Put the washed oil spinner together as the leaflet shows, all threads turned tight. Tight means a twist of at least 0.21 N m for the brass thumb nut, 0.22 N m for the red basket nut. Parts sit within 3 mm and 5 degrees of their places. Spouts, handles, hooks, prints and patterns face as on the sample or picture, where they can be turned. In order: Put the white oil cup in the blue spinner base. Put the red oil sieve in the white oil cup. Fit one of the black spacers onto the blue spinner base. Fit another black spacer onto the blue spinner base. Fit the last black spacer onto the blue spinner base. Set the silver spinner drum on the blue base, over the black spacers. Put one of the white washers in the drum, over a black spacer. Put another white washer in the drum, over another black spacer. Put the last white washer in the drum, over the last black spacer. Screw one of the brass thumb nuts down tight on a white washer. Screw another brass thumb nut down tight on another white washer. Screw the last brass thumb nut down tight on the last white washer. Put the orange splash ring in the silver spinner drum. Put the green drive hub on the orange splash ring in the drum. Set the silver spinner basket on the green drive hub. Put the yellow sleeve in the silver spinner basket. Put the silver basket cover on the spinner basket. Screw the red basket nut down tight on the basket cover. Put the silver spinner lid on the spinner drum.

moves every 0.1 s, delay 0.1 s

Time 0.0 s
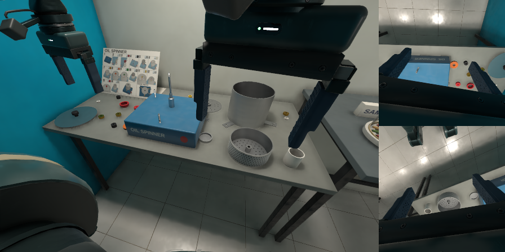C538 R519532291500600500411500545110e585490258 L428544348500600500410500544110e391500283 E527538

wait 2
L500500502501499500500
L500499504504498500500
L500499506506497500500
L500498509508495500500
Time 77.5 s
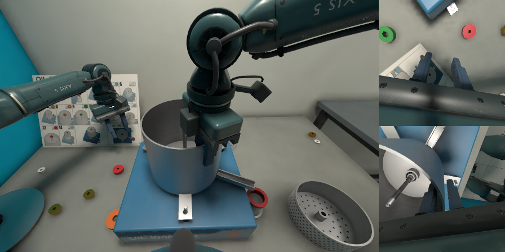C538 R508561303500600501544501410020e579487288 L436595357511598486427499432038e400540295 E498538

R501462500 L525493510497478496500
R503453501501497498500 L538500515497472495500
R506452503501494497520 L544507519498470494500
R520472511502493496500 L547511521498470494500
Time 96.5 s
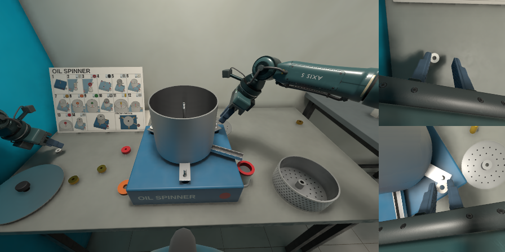C538 R530582366456589514531500595020e600530300 L365612358509590544598499482040e373549262 E498538

hold
hold
hold
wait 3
R501500501
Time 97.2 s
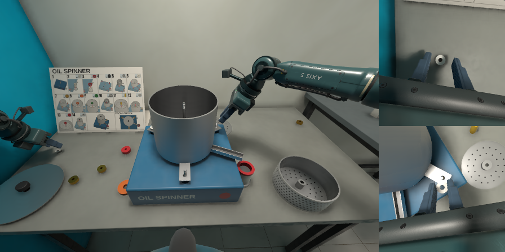C538 R530582366457589514531499595020e600530300 L363614359506590544599500486040e373549263 E498538

hold
hold
hold
R495502501
R491504503
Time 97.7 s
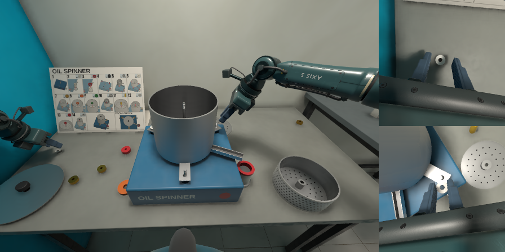C538 R530582367457589514531499595020e600530300 L363613359506590544599500486040e373549263 E498538

R489505504
R490504503
R493502501
hold
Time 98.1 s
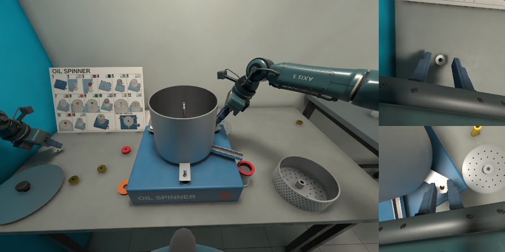C538 R526584368457589514531500595020e597530303 L363614359506590544599500486040e373549263 E498538

hold
hold
R500501501
R501502501
R500505500
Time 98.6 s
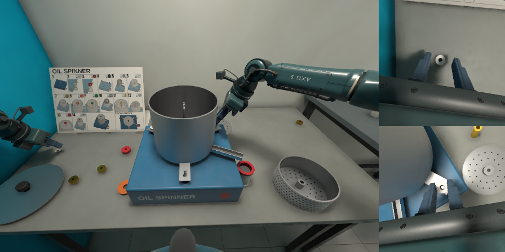C538 R526584368457589514531499595020e597530303 L363613359506590544599500486040e373549263 E498538

R500507500
R500514500
R500518500
R500516500
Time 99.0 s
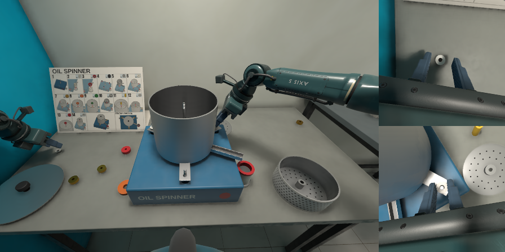C538 R526590368457589514531500595020e597533303 L363614359506590544599500486040e373549263 E498538

R500509500
hold
hold
R501503500499500500514 L500504501
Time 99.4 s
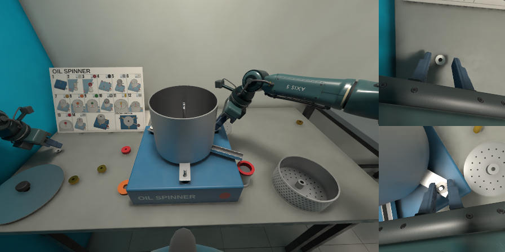C538 R526591368457589515531499595020e597534303 L363613359506590544599500486040e373549263 E498538

L500508501
L500512501
L500515500500499499500
L500514501
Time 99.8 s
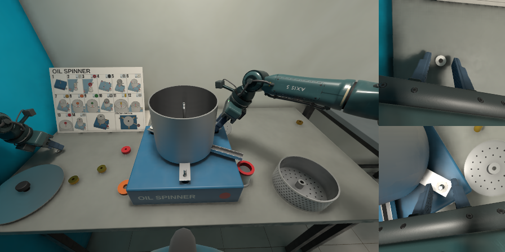C538 R526592368457589514531500595034e597534303 L363617359506590544599500486040e374550263 E498538

L500510501e502500502
hold
hold
hold
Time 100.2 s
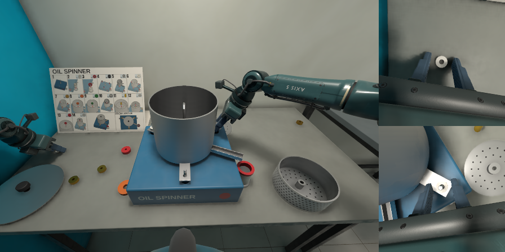C538 R526592368457589514531500595034e597534304 L363621359507589544599499487040e374551265 E498538

L500501500500500500474
hold
L500500500
hold
hold
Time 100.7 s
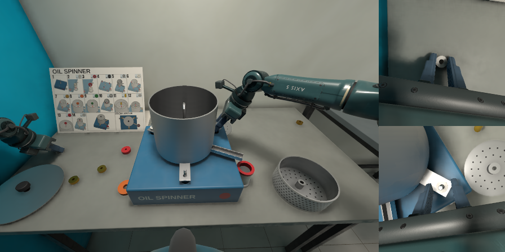C538 R526592368457589514531500595034e597534304 L363621359507589544599499487021e374551265 E498538

hold
L500500500500500500492
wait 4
R500495500 L500494500
R500488500 L502487500
R500474500 L509477496
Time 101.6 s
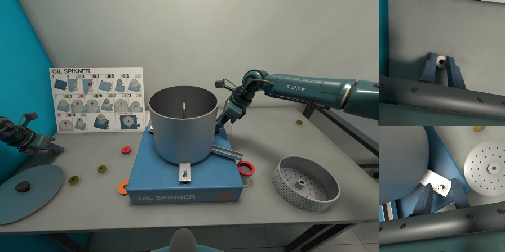C538 R526590368457589514531500595034e597533303 L363618359507589544599499487021e374550264 E498538

R504468500 L520473492
R521479499 L534477487
R539497498 L545485483
R549508498 L550489480
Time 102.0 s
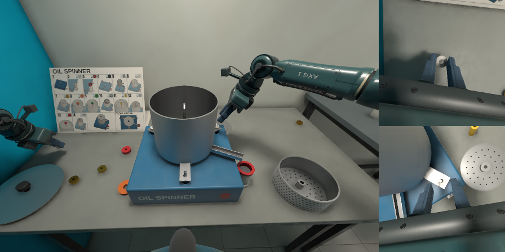C538 R532582368457589514531500595034e599530302 L373610355506589545599500487021e371546258 E498538

R550511497e524504482 L551488480
R549512497e522505482 L551489480
R550513498 L552489480
R550513498 L552488481
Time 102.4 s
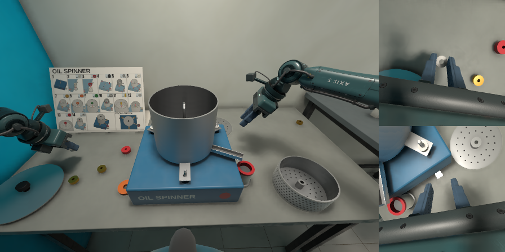C538 R552586367456589514531500595034e610533294 L395605347506589545599500487021e369544252 E498538

R549512498 L551488481
R545511498 L551489480
R539511497 L551489480e503495512
R526511499 L551489480
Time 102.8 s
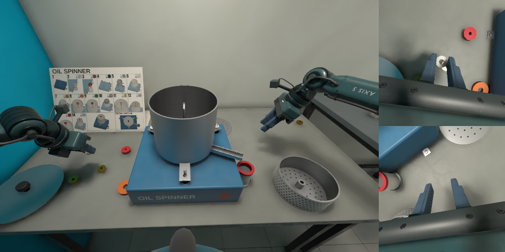C538 R572591366456589514531500595034e616537288 L416599339506589545599500487021e369544253 E498538

R512511500 L551489481
R503508500 L551489480
L551488480
L551488481
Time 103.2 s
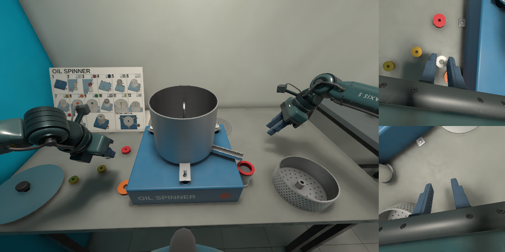C538 R577595366456589514531500595034e618539286 L440594330506589545599500487021e374542265 E498538

L551489481e522494539
L551489480e529493541
L551489480e534491542
L552489480
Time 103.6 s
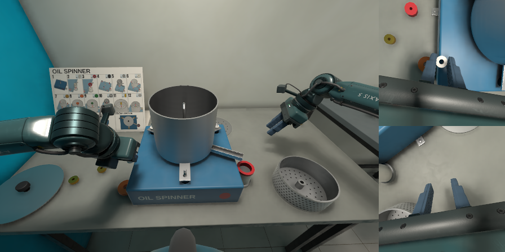C538 R577594366456589514531500595034e618538286 L462589322506589545599500487021e385539282 E498538

L551489480
L551488480
L550488481
L547489482
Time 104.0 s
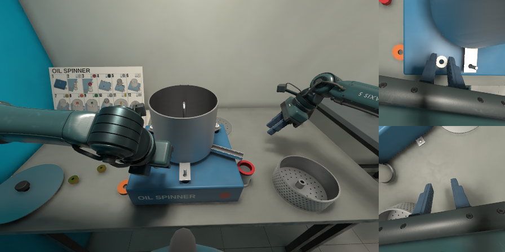C538 R577594366456589514531500595034e618538286 L483583314505589545599501487021e406536298 E498538

L542492483
L529499489
L515505494
L506506498
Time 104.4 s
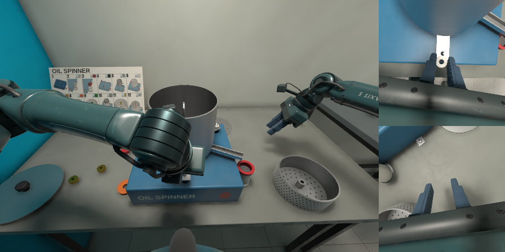C538 R577594366456589514531500595034e618538286 L495582309505589545599501487021e419534304 E498538

hold
L500500500
hold
hold
hold
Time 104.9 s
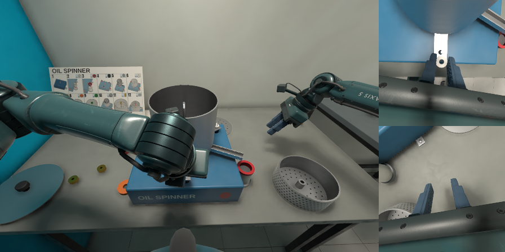C538 R577594366456589514531500595034e618538286 L496583309506589545599500487021e421535305 E498538

L500502505
L501504510
L501505512
L501504511
hold
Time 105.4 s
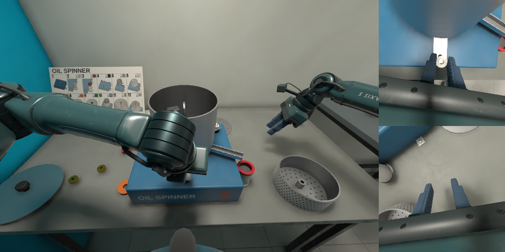C538 R577594366456589514531500595034e618538286 L497584312505589545599500487021e421536305 E498538

hold
L500500500
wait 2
L501501500
L501502500e502496500
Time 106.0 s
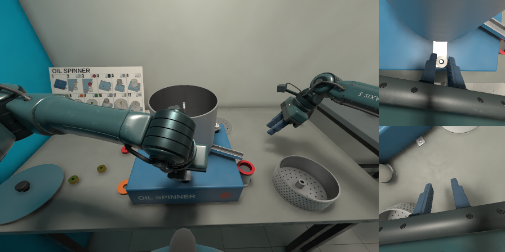C538 R577594366456589514531500595034e618538286 L497585314506589545599500487021e420536305 E498538

L501505500e502497500
L500508500e501502500
L500514499e499510501
L500518499
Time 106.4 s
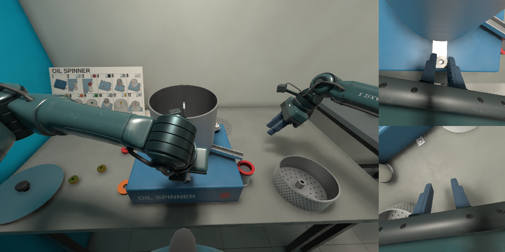C538 R577595366456589514531500595034e618539286 L497589314506589545599500487020e421538305 E498538

L500515500
L500510500
L500504500
hold
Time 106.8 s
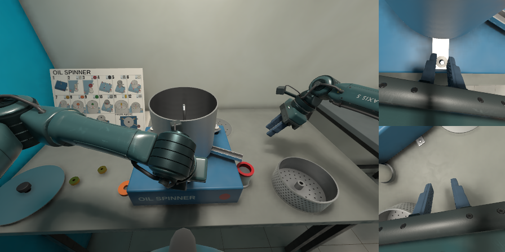C538 R577596366456589514531500595034e618539286 L497594314506589545599500487021e421542305 E498538

hold
L500500500500500500500
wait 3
L500500500500500500514
hold
hold
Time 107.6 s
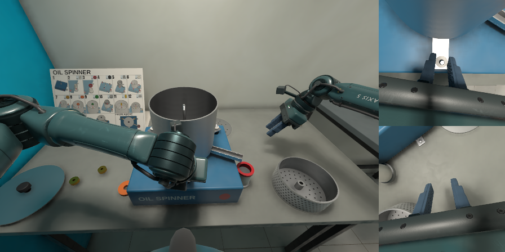C538 R577596366456589514531500595034e618539286 L497594313506589546599500487032e421542305 E498538

hold
hold
L500496500499500500500
L500490501
L498477501
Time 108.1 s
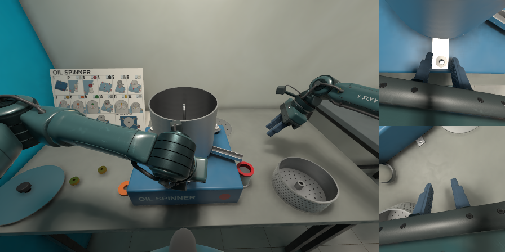C538 R577596366456589514531500595034e618539286 L497594313506589545599500487035e421541305 E498538

L496466501500499501513
L481466503500497501500
L463476507501495500500
L450483509501494500500
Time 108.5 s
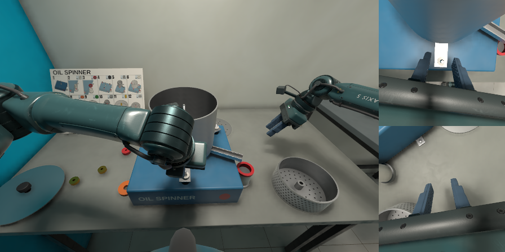C538 R577596366456589514531500595034e618539286 L494582314504589545599501489045e418535304 E498538

L448485510500494500500
L449485511500494500500
L449485511501494500500e457496467
L450485512501494501500e459494465
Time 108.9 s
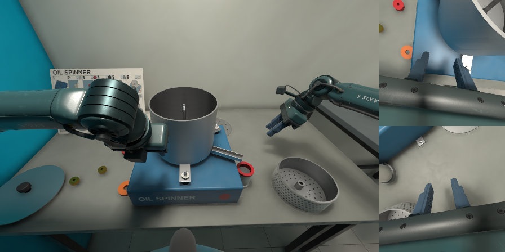C538 R577596366456589514531500595034e618539286 L473575318501589546600500498048e398534293 E498538

L450485513500494501500
L450485516500494500500
L450484518501494500500
L452484518501494500500
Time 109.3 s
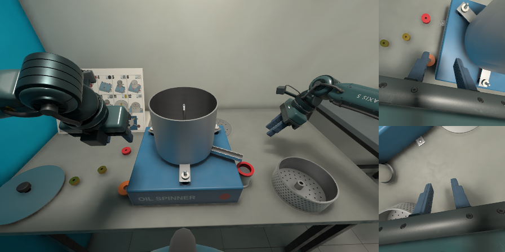C538 R577596366456589514531500595034e618539286 L452569323497589546600501506048e382533278 E498538

L452484519501494501500
L453486520501493501500
L454490520501493500500
L462505517501493500500
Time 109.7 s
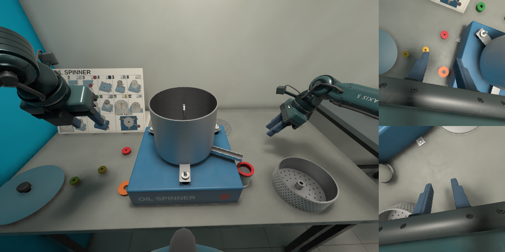C538 R577596366456589514531500595034e618539286 L431562331492588547599501515048e375534266 E498538

L474522511501494501500
L486535506500495501500
L495539502500495500500e497509495
L499540500501496500500e499508497
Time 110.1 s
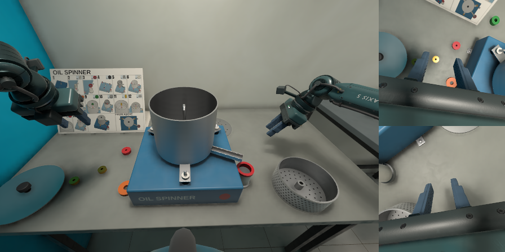C538 R577596366456589514531500595034e618539286 L419569336488588546597501524048e372537261 E498538

L501540500501496500500e499509499
L500541500500496500500
L500540500500496500500
L500540499501496500500
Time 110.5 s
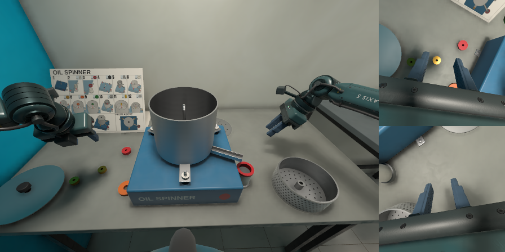C538 R577596366456589514531500595034e618539286 L419589336485588546595501530048e372543261 E498538

L500539499501496500500
L500539500500497500500
L499538500500497500500
L499530500501497500500
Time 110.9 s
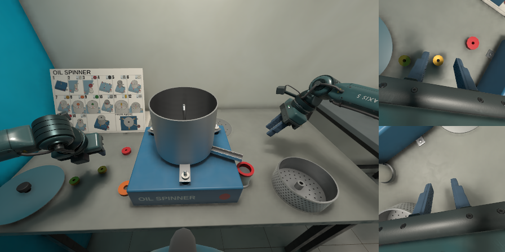C538 R577596366456589514531500595034e618539286 L419603336483587546594501535048e373547262 E498538

L500521499
L500510500500499500500
hold
L500500500
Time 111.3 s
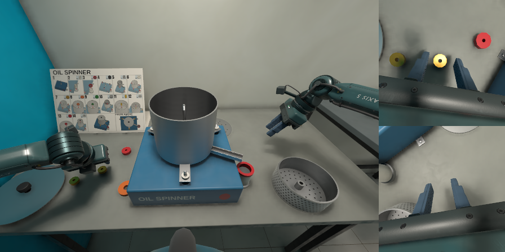C538 R577596366456589514531500595034e618539286 L419613336481587546593500538048e373550263 E498538

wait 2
L500503500
L500508500e501499502
L500514500
L500516500
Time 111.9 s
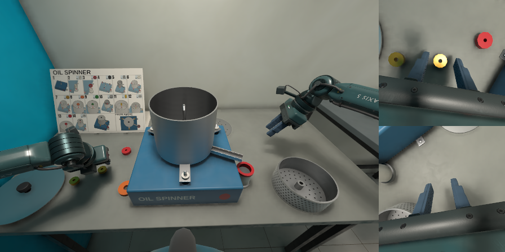C538 R577596366456589514531500595034e618539286 L419615336481587545593501538048e374551263 E498538

L500516499
L500512500
L501507500
L500503500
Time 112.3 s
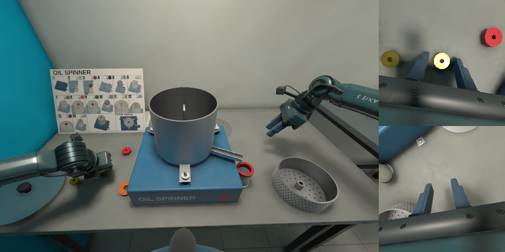C538 R577596366456589514531500595034e618539286 L419621336481587545593500538048e374553264 E498538

hold
L500500500500500500471
hold
hold
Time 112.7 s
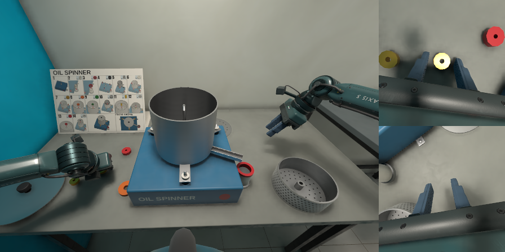C538 R577596366456589514531500595034e618539286 L419622336481587545593500538044e374553264 E498538

hold
hold
hold
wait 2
L500494500
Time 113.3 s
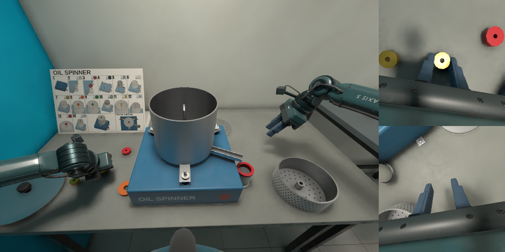C538 R577596366456589514531500595034e618539286 L419621336481587545593500538027e374553264 E498538

L500486500
L500473500
L502463499
L512460495
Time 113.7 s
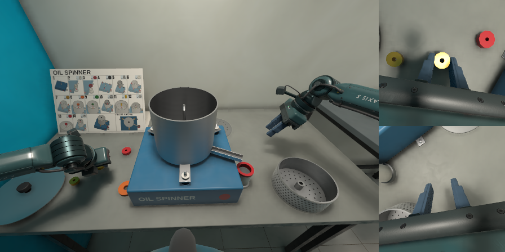C538 R577596366456589514531500595034e618539286 L419614336481587546593500538027e374551263 E498538

L525463491
L537471487e512492523
L544478484e517493530
L546482483
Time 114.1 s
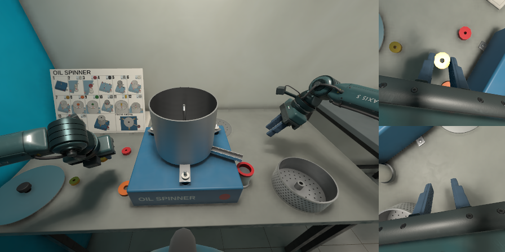C538 R577596366456589514531500595034e618539286 L431599332481587546593501538027e375547267 E498538

L547482483
L547483483
L546483483
L547482483e539486537
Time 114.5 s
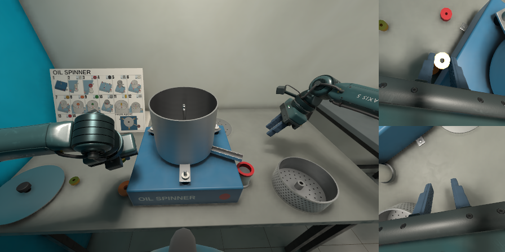C538 R577596366456589514531500595034e618539286 L450592325481587546593501538027e386546282 E498538

Re499500500 L547482483e543470535
L547482483e546457530
L546483482e549455524
L547482482e553452517
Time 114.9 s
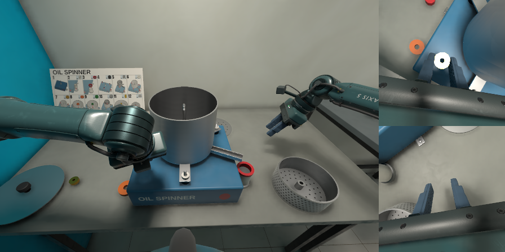C538 R577596366456589514531500595034e618539286 L472583317480586546593501538027e409530299 E498538

L547483483e554458511
L547484483e554465506
L545487483e551472502
L536502486e543488502
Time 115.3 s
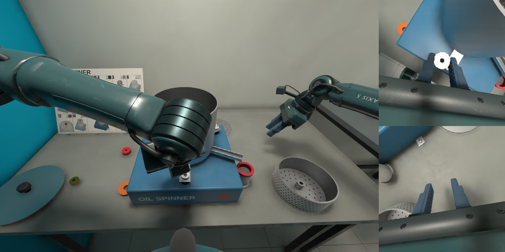C538 R577596366456589514531500595034e618539286 L489577311480587546592501538027e426517303 E498538

L527517490
L514521495
L505516498
L500509500
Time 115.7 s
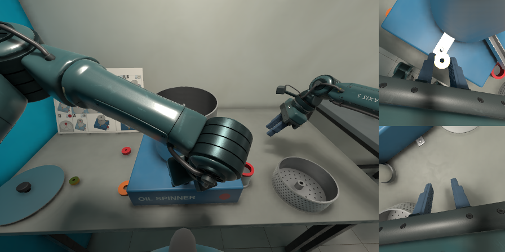C538 R577596366456589514531500595034e618539286 L499582307480587546592501538027e440516304 E498538

hold
hold
hold
L498501505
L496503511
